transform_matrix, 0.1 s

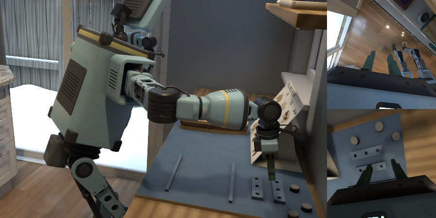R 285 -762 120, 16 -15 -98, -69 -72 0, 53. L 407 324 155, 0 1 -100, -37 -93 -1, 35. Base. Camera -507 -1392 638, 49 81 -33, 86 -50 5
right matrix: 0.705 -0.691 0.161 0.285 -0.674 -0.723 -0.149 -0.762 0.220 -0.004 -0.976 0.120; gripper: 0.053
left matrix: 0.928 -0.372 0.001 0.407 -0.372 -0.928 0.005 0.324 -0.001 -0.005 -1.000 0.155; gripper: 0.035
base: 0.000 0.000 0.000

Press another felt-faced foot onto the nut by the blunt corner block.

right matrix: 0.702 -0.690 0.174 0.280 -0.669 -0.723 -0.171 -0.823 0.244 0.004 -0.970 0.111
left matrix: 0.928 -0.372 0.000 0.407 -0.372 -0.928 0.005 0.324 -0.002 -0.005 -1.000 0.155
